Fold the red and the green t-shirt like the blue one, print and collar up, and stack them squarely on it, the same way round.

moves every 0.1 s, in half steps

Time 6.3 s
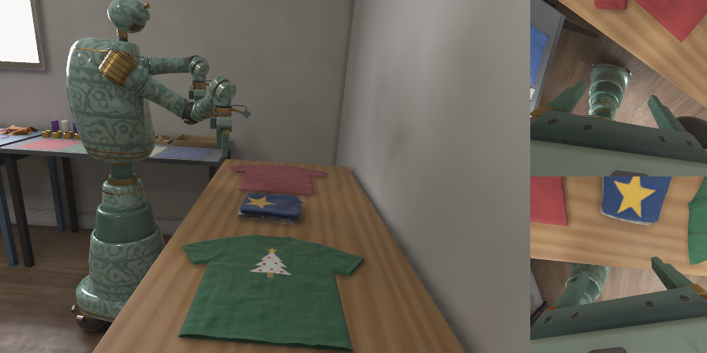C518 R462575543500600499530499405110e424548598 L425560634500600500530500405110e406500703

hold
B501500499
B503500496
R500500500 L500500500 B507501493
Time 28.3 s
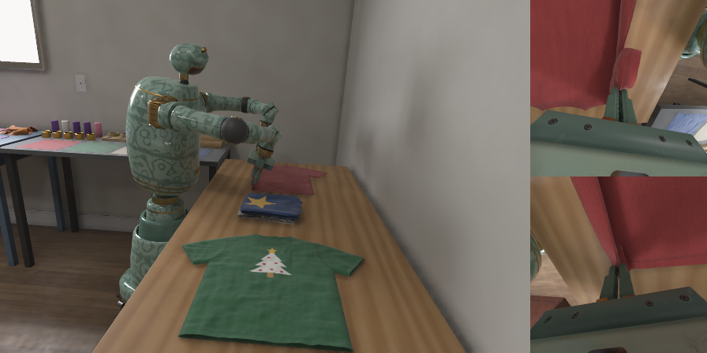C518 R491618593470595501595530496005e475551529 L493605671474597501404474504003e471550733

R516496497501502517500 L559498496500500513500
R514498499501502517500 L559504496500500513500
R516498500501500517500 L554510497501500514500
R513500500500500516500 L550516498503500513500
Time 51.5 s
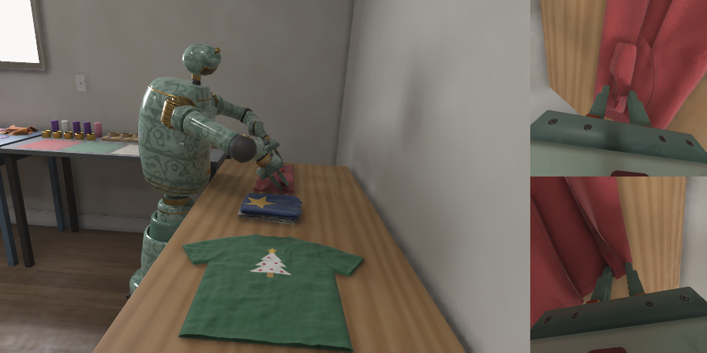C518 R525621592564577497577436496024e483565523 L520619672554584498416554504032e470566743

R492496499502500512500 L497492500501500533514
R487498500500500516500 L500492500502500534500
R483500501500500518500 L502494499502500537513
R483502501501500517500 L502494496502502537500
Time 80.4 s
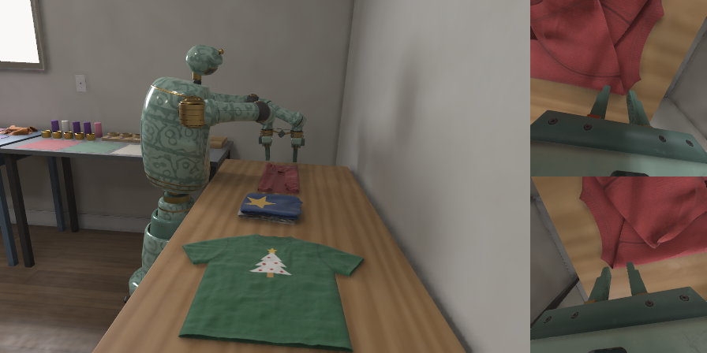C518 R506618691508600500496500400029e493547622 L542620690500600500505500600030e480547724

R505524496500500503500 L502528496
R505524496 L502526496
R503520497501500502500 L502520496
R499514498501500502500 L500516497
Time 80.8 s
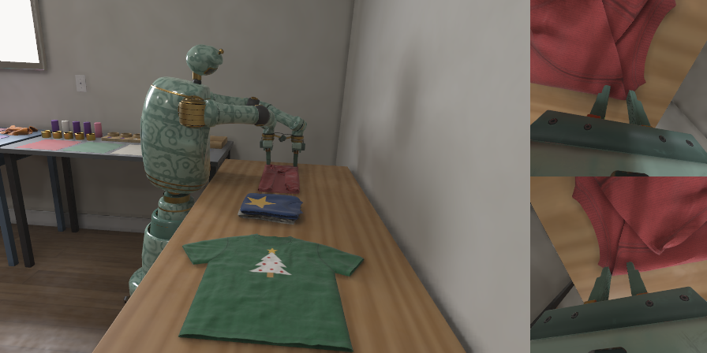C518 R507623691506600500495500400029e493550622 L542625689500600500505500600030e481550722

R499510498 L499510498
R500508500 L499508498
R500508500 L499508498
L500506500
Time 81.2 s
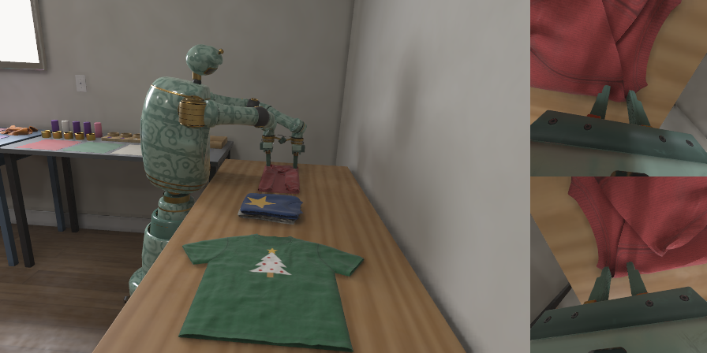C518 R507625691505600500495500400029e493552622 L543627689500600500505500600030e481552722

hold
R500502500
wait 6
R499502498 L499504498
R499504496500500500496 L499506496501498502495
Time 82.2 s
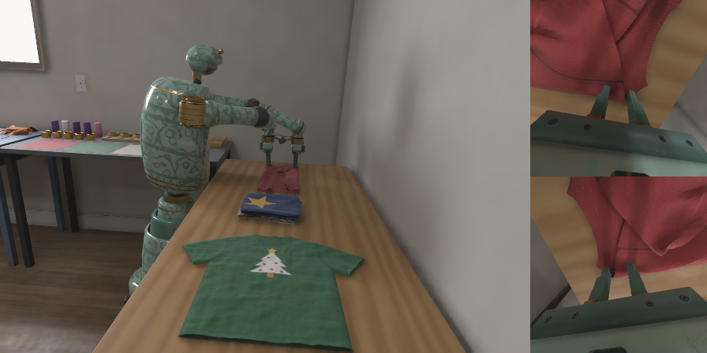C518 R506626690506600500495500400027e493552622 L543627689500600500505500600029e481552722

L498506494
R499502496500500500495 L497504497501500502495
R501504494 L497506497
R501504494500500500495 L499506498500500500494
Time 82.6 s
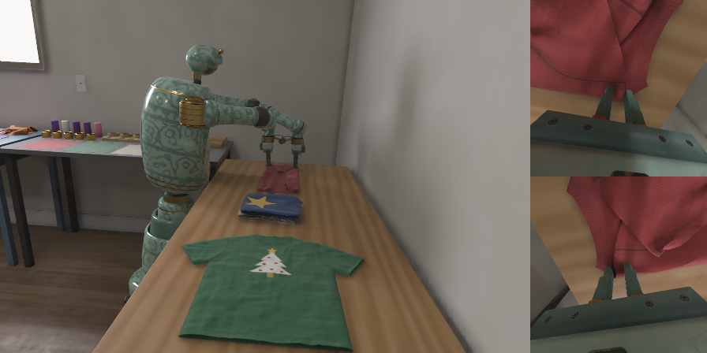C518 R506626690506600500496500400015e493552621 L543627687500600500505500600016e481552721

R501502494 L499506496
R501504494500500500495 L499506496500500500494
hold
R499502496500500500497 L497506497501500502497
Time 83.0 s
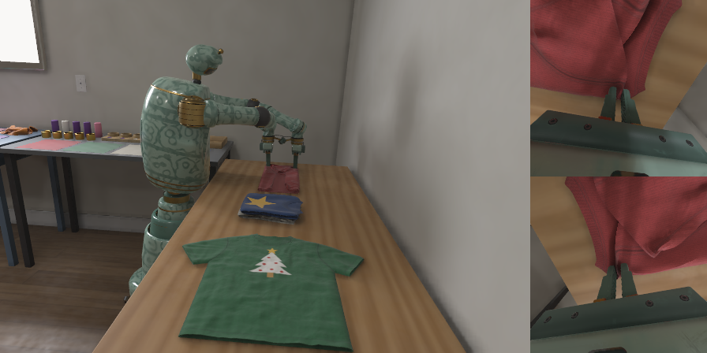C518 R506626689506600500496500400006e494552620 L543627687500600500505500600007e481552721

R501502494 L499506496
R501504494 L497506497
L497506497
hold
hold
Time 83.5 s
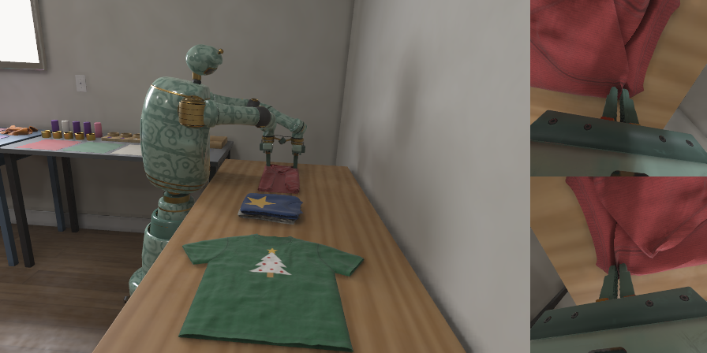C518 R506626688506600500496500400006e495551619 L542627686500600500504500600007e482552720

R499502498500500500495
hold
hold
R500504500
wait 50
R499494496 L499496496
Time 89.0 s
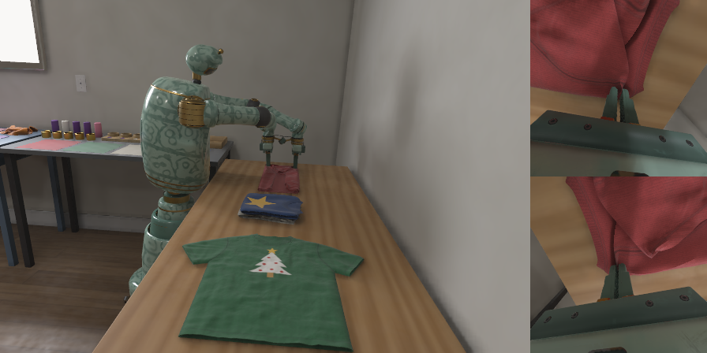C518 R506626688506600500496500400003e495551619 L542627686500600500504500600007e482552720

R500484490498500501500 L498484491497500500500
R499478486 L498476488
R497474484496500501500 L497472487497500500500
R497470484 L497470484496500501495
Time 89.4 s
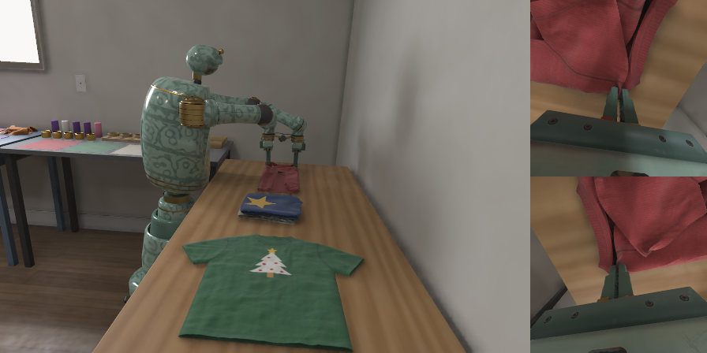C518 R506621685505600498496498400003e496548617 L542623684500600498504502600006e482550721

R498468481496500501500 L498470481496500501500
R498466476496500501500 L497468477496500501500
R497466471496500501500 L497464474e504476492
R496464467496498501500 L496462470497498500500e504474492
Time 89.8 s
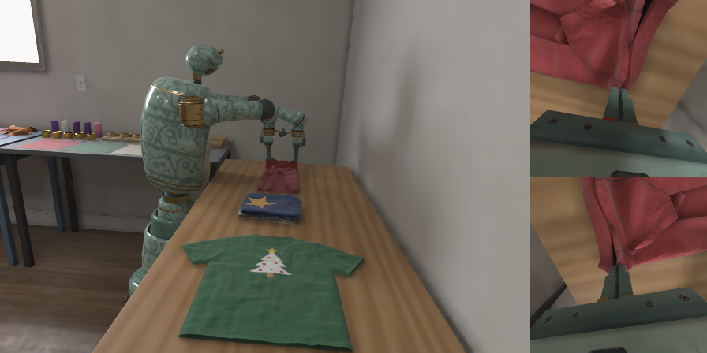C518 R506614681505600496496496400003e499542613 L542616679500600495504505600003e482546720

R494460461496496501500 L495460465496494501500e502476490
R494458455494494499500 L494460464496494501500e503474487
R495458453493492501500 L495456463494494499500e504474486
R495458453493492501500 L495458463494492499500
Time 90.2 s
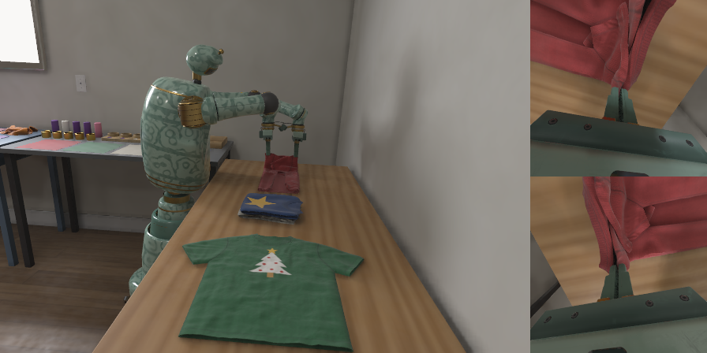C518 R505605671506600492501492400003e502534605 L541607671500600492500508600003e483540718

R497458456496492501500 L496458464494492499500
R499458454493492501500 L496458467496492501500
R498458453493490501500 L497456468496490501500
R498456453493488501500 L495456468494488499500
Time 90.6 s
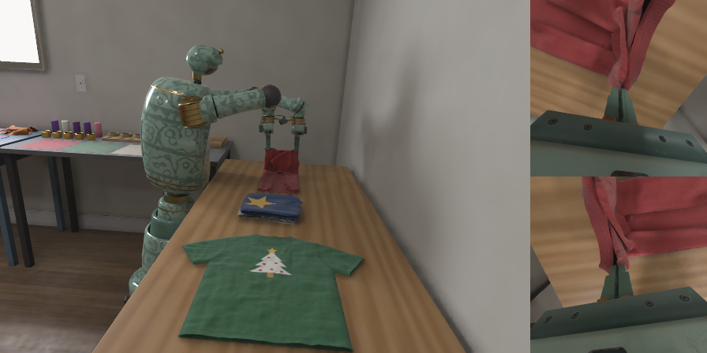C518 R505596661507599489507488401003e504526597 L541598664501599488493512599003e483535715

R498456453493488501500 L496456467494488499500
R499456454494486499500 L497456468493486501500
R500456453494486499500 L497456471493484501500
R501456450492484499500 L496456473493484498500
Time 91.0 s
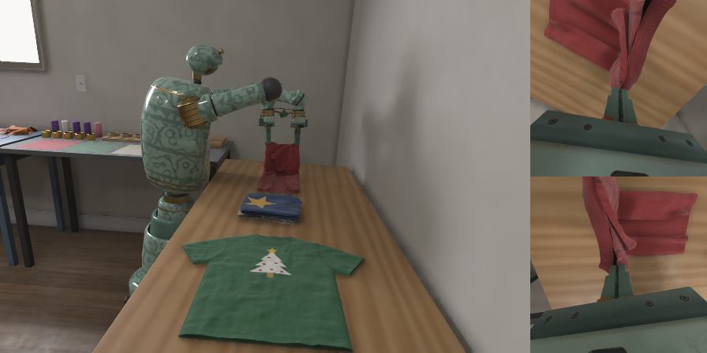C518 R505586651508599486517485403003e504519588 L540588657502599484482516597003e483530712

R501454450492484499500 L496456473493484498500
R501454450492484499500 L494456471494484499500e495470488
R502456452493482498500 L497454471494482499500e493466488
R503456453493482498500 L497454474493482498500
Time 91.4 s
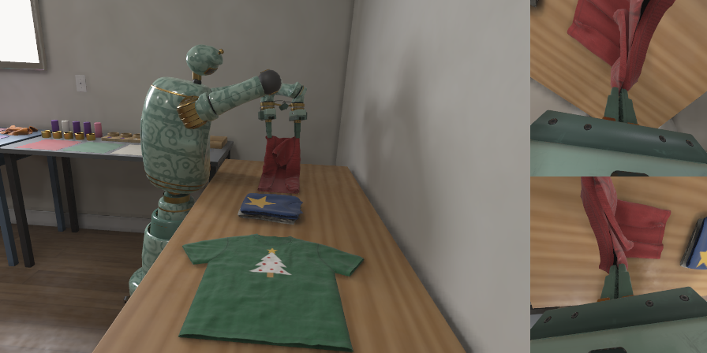C518 R506577640512598482530479407003e502512579 L540579651506598480470521593003e482524710

R503458456493484498500 L495458478493482498500
R501474473494490499500 L494474487
hold
L500500500
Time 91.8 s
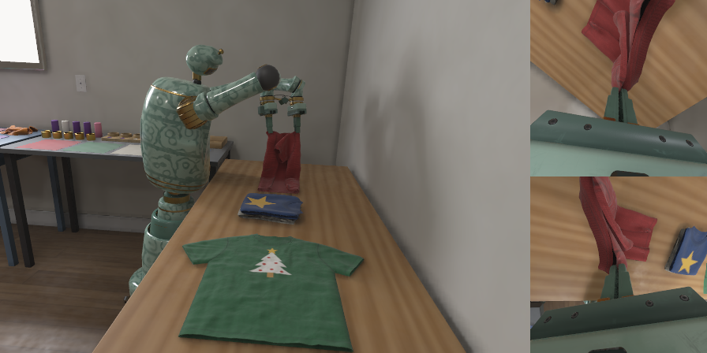C518 R506571634514597480537476410003e500509574 L539573648509597478463524590003e481521710

hold
hold
hold
hold
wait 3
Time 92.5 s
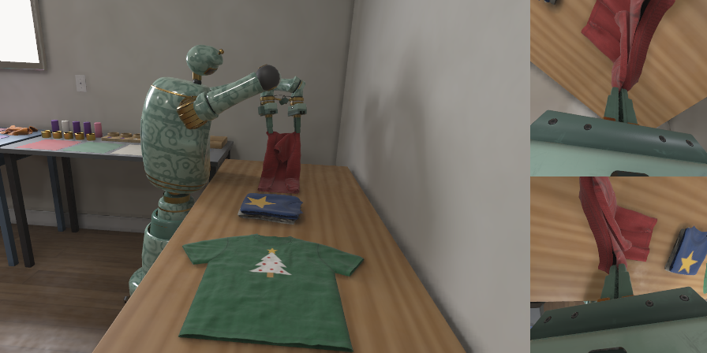C518 R506571634514597480537476410003e500509574 L539573648509597477464524590003e481521710

R499496496500498500500 L499496498500498500500
R502480480497490500500 L497480490497490497500
R504462463495484497500 L495462481495482497500
R503454456495480497500e488484460 L492454478493480498500
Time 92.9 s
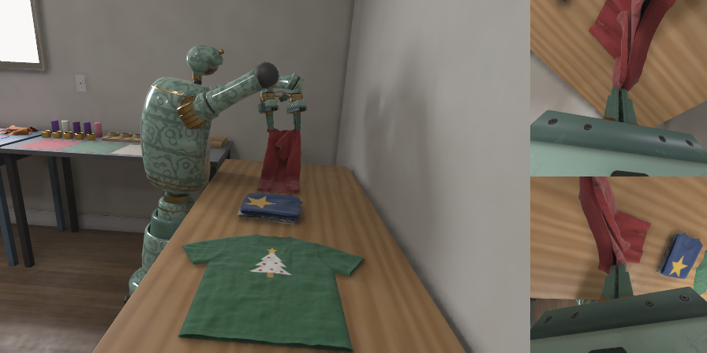C518 R507566629517596479544473414003e499507570 L539568645512596476456527586003e480518709

R506452454492478496500 L494454477493478498500
R509456454492478496500 L495454478495478497500
R510456456492476496500 L492454481493478495500
R509454457493476495500 L492454481493476495500
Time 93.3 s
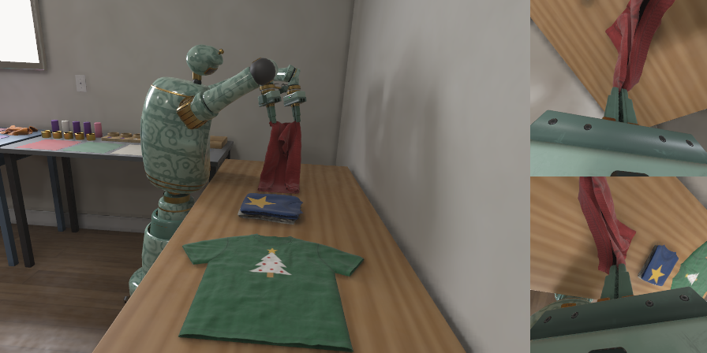C518 R509556619524595478557468425003e496503560 L538558641519595474443532576003e478512708

R509454457493476495500 L490456482493476495500e481460492
R510456458493476495500 L490456482493476495500
R511456460493476495500 L489456483493476495500
R509458464493476495500 L489458483495476494500
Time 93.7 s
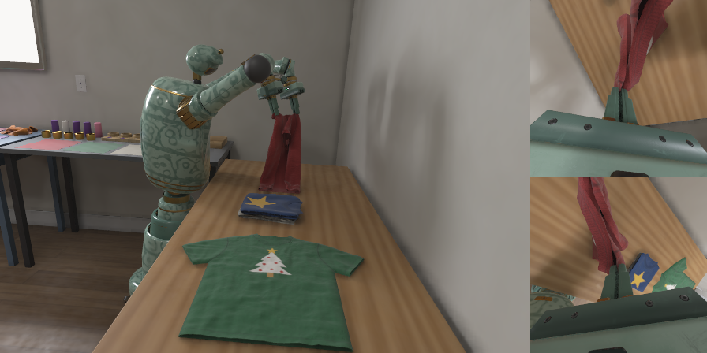C518 R512546610532592479569462438003e492501551 L536548637528592474432538562003e474503706

R510460466494478492500 L487460485495476494500
R510460466494478492500e478494464 L486462486495476494500
R510460468494476492500e478496464 L484462484495476494500
R510462468495474491500e478498464 L484462484496476493500
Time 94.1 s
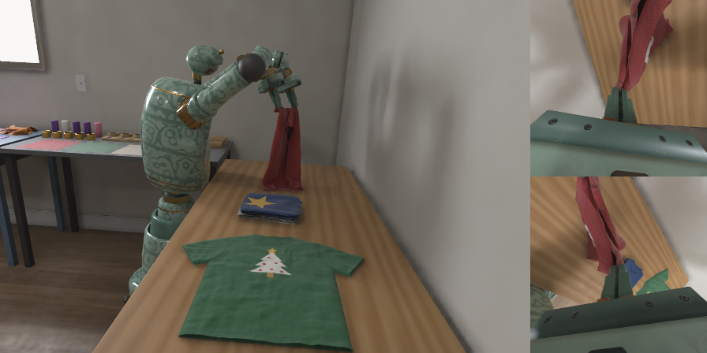C518 R514538603540590481576456453002e487501543 L533540633537590477424544548003e469496704

R512462467495474491500e477498462 L484462484496474493500
R511464470495476491500 L482466484496474493500
R511466473495476491500 L482466484495476491500e481480487
R512466477496476493500 L484466487495476491500e490490490
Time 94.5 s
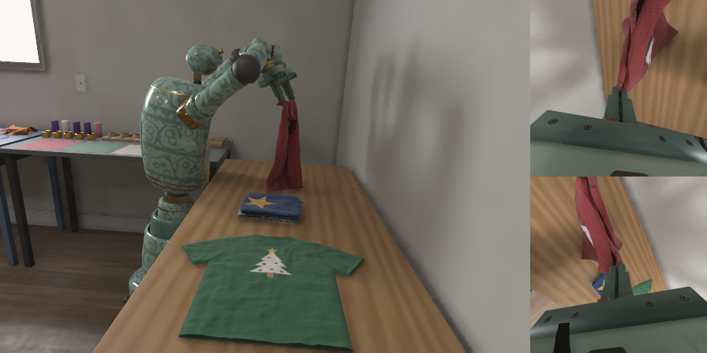C518 R517530596549586487581450469002e484502535 L530532630547586482419550531003e463489700

R512466480496478493500e487510475 L487468490496478493500e490490488
R510468484498480491500e485502479 L486468493498480494500e491490486
R510468490499482493500e489504483 L486468496499482496500e493492488
R509468495499484496500 L489468499499484496500e490490488
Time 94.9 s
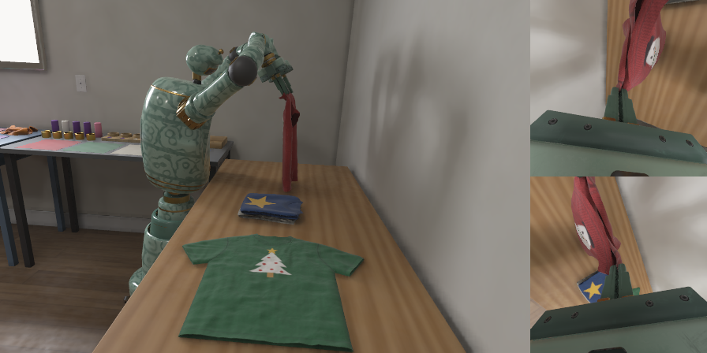C518 R519523593555584494582445482002e481504531 L527525628553584488418554518003e461487698

R509472498499486496500 L491472502499484496500e491490489
R507472499499486496500 L490472503500486497500e492492491
R507472499500486497500 L488472502500486497500e493492488
R507474499500488497500 L490474500500488497500e493494488
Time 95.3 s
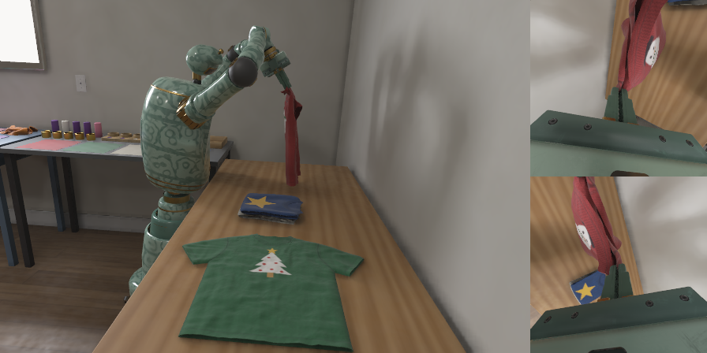C518 R521517593557582499582444491002e481505530 L525519629556583494418556509003e460486695

R506474498500490497500 L493474501500490497500e493494488
R504474499500490497500 L496474501500490497500e495496488
R503478500499492498500 L496476501500492497500e497498490
R501486502 L494486499e499500493
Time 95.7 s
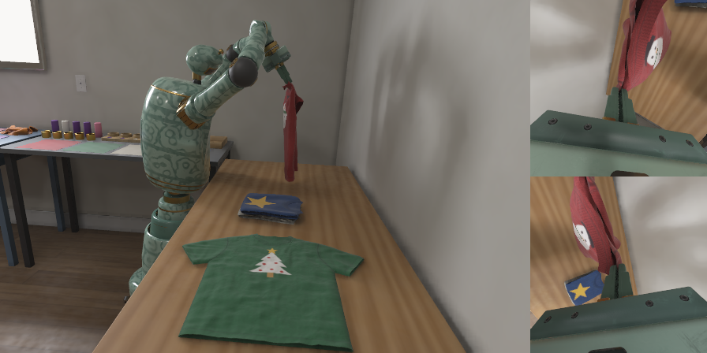C518 R523513593557582502582443496002e481505530 L524514629557582497418558504003e458485693

L497496500500498500500e500500497
hold
hold
hold
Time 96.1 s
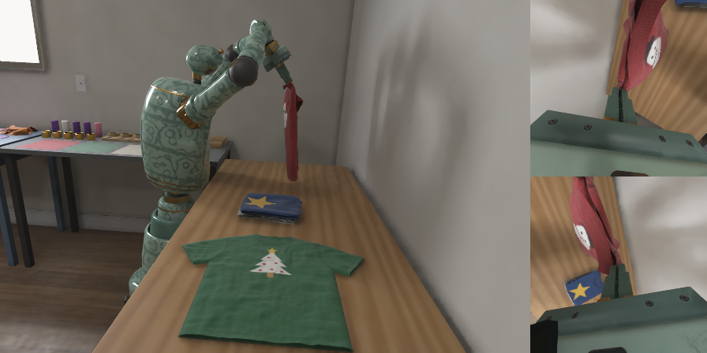C518 R523512593558582502582443496002e481504531 L524514629557582497418557504003e459485693

hold
hold
L500498503
hold
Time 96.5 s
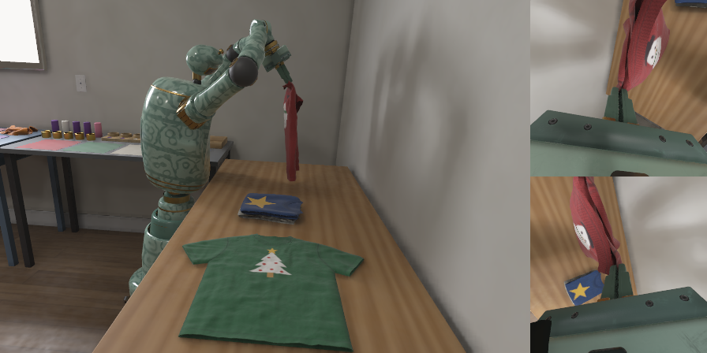C518 R523512593558582502582443496002e481504531 L524514629557582497418557504003e459485693

hold
hold
hold
hold
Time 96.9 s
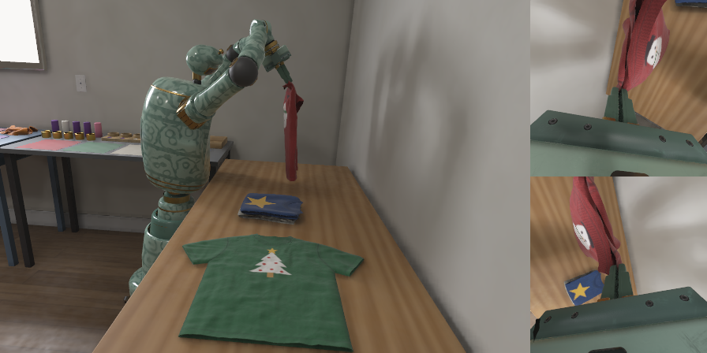C518 R523512593558582502582443496002e481504531 L525514629557582497418557504003e459485693

hold
hold
hold
hold
hold
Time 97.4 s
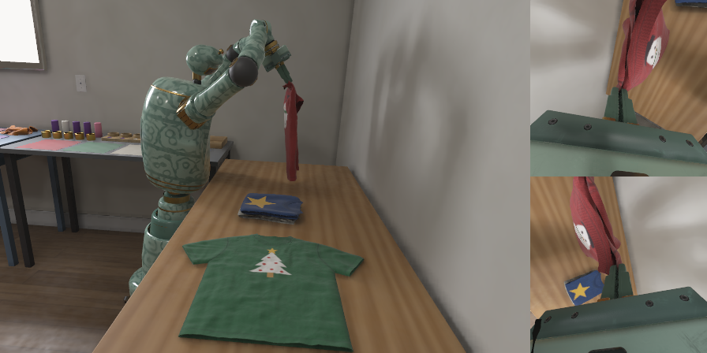C518 R523512593558582502582443496002e481504531 L525514629557582497418557504003e459485693

hold
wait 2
R498500501 L498500501
R499500508500498500500 L498500507500498500500 B500499498
R500498516500496500500 L498498517 B500498494
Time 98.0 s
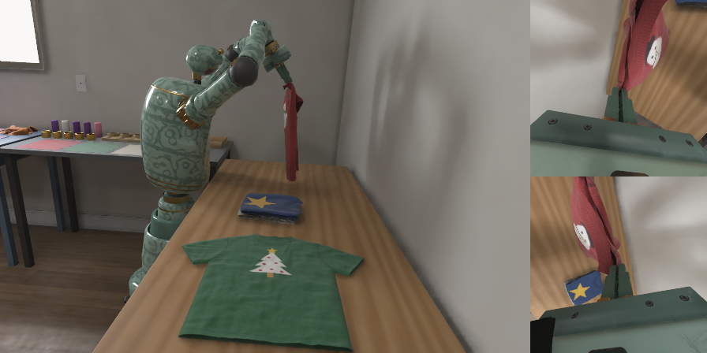C518 R523512593557582502582443497002e482504531 L524514629557582498418557504003e459485693

R502498522500496500500 L498498523500496500500 B500497491
R504498527502496499500 L497500528500494500500 B500496488
R505500535502494499500 L496498537500494500500 B499495486
R506500542500492500500 L496498542500494500500 B499494483
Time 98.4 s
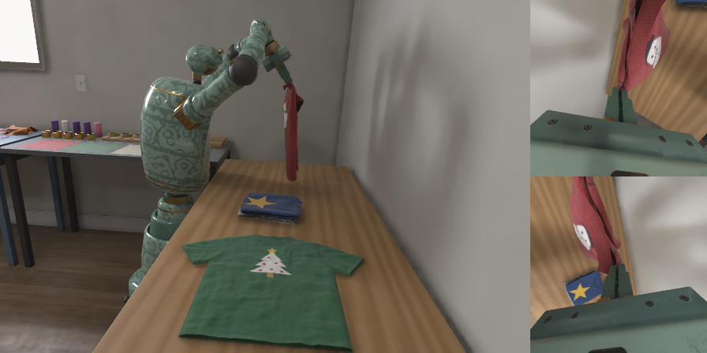C518 R523513593557582503582443496002e481503530 L524514630557582497418557504003e460484694

R505498547500492500500 L497498547500492500500 B500493481
R505498550500492500500 L497500549500490500500 B500492480
R506500552500492500500 L496500552500490500500 B499492479
R506498555500490497500 L496498555500490500500 B499492478
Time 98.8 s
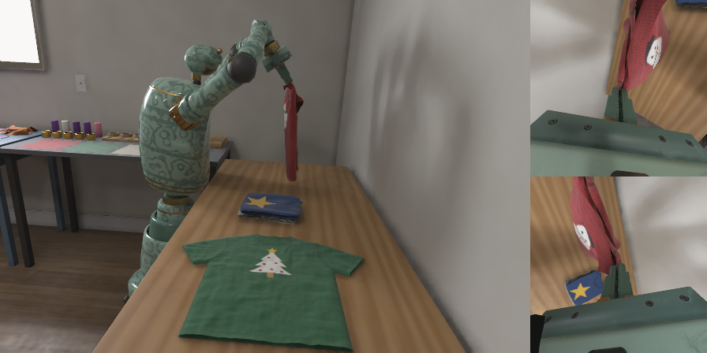C518 R523513593557582503582443496002e480502530 L525515629557582497418558503003e463483696

R504498556500490497500e527504540 L494498556500492500500 B500492477
R508500553500492500500 L496498555501492502500 B500492478
R509500552500492500500 L498500554501490502500e482494535 B499492479
R505498550502490499500 L497500549500490500500e481494534 B499493480
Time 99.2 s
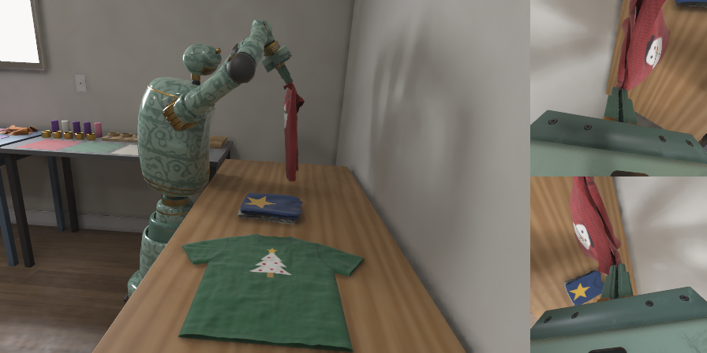C518 R523513593557582503582443496002e479501529 L525515629557582497418557504003e465483697

R501496546502492499500 L493498545500492500500 B500493481
R505500540500494500500 L496498542500494500500 B500494483
R508500535500494500500 L499500537500494500500 B500495485
R504498530500494500500 L499498530500494500500 B500496487
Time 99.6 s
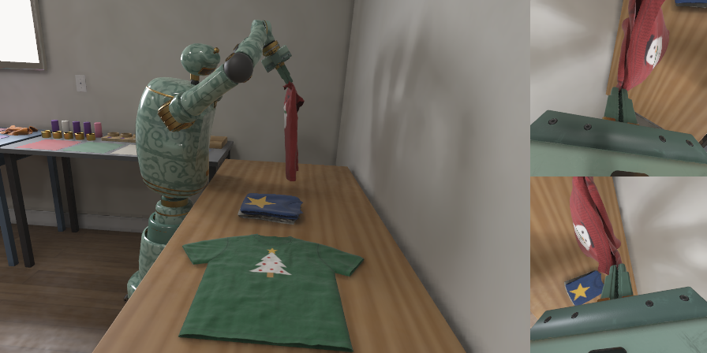C518 R523513593557582503582443496002e477501529 L525515629557582497418557504003e466483697

R499498524499496498500 L495498522 B499496490
R499498514 L497498515500498500500 B499497494
R501498507
R500498503500498500500
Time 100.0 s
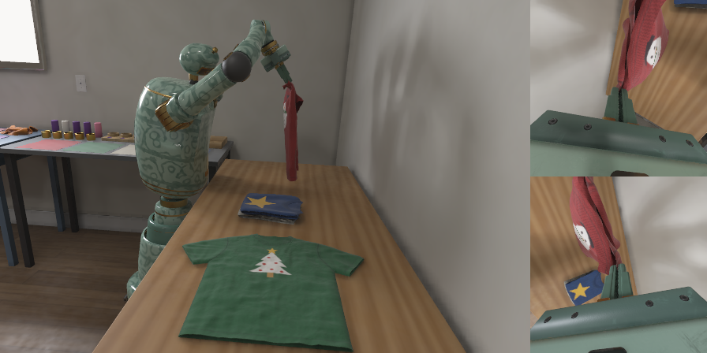C518 R522512593558582502582442496002e476501529 L524514629557582497418557504003e467483697

L500500503
hold
hold
hold
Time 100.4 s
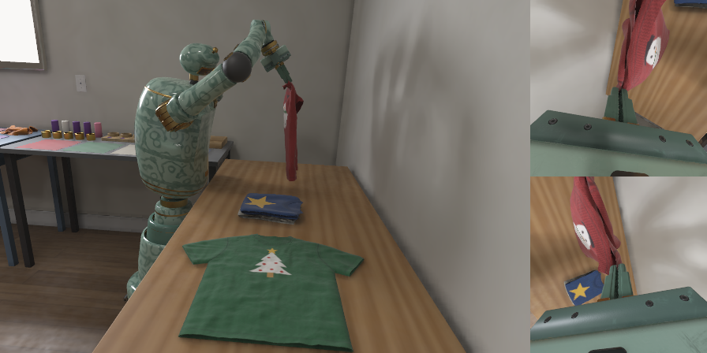C518 R522512593558582503582443496002e476501529 L524514629557582497418557504003e467483697

hold
hold
B500497500
B500489500
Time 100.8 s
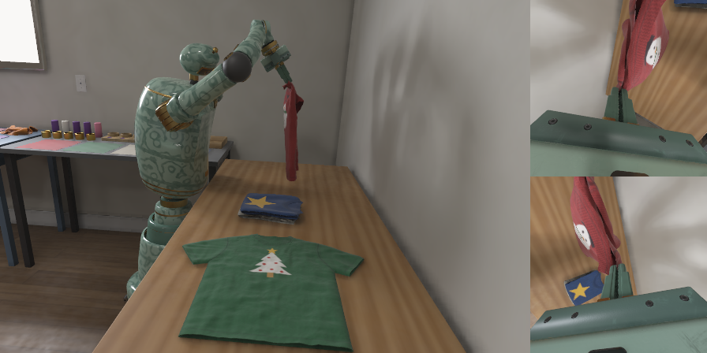C518 R522512592557582503582443497002e476501529 L524514629557582497418557504003e467483697

B500480500
B500471500
B500462500
B500455500
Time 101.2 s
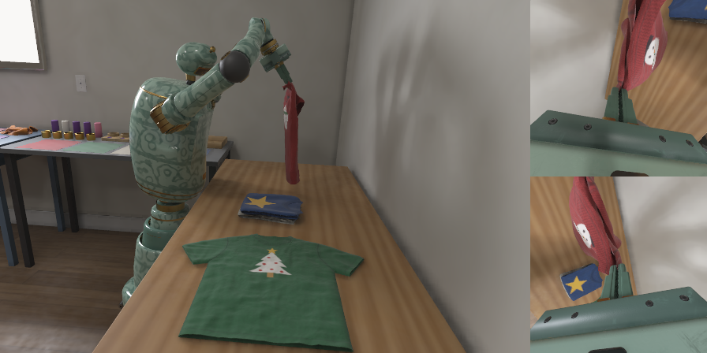C518 R522512578557582503582443497002e476501517 L524514614557582497418557504003e466483685

B500450500
B500446500
B500443500
B500442500
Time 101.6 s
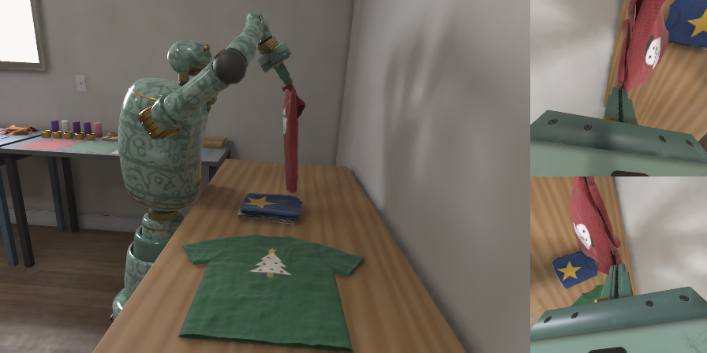C518 R520512554557582503582443496002e474501493 L522514590557582497418557504003e465483661

B500443500
B500445500
B500449500
B501455500
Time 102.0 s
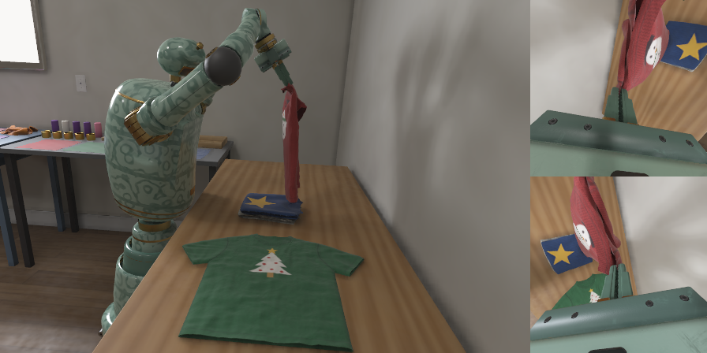C518 R519512530557582503582443496002e473501469 L521514566557582497418557504003e464483637

B501462500
B500470500
B500478500
B500488500
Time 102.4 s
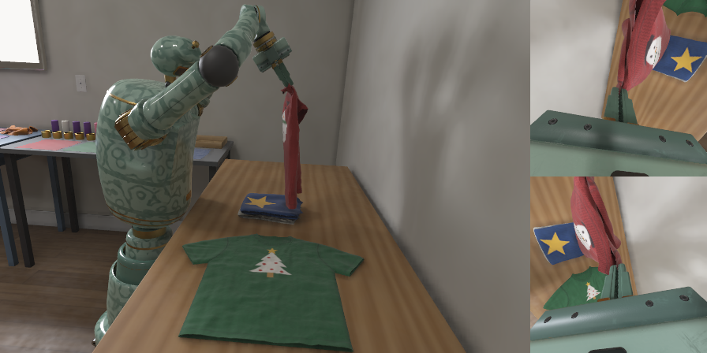C518 R519512518558582503582443496002e473501456 L521514554557582497418557504003e463483624

hold
hold
hold
hold
